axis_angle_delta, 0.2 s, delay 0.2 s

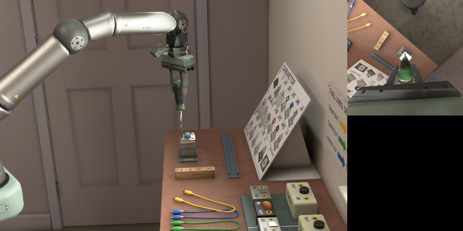R 707 -54 251, 0 0 -100, -16 99 0, 32. Base. Camera -308 -1557 845, 51 78 -35, 82 -56 -5

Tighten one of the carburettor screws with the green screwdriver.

position: 0.1 0.3 -0.3; rotation: 0.00 0.00 -1.00 53.5; gripper: 2.6
base: 0.0 0.0 0.0
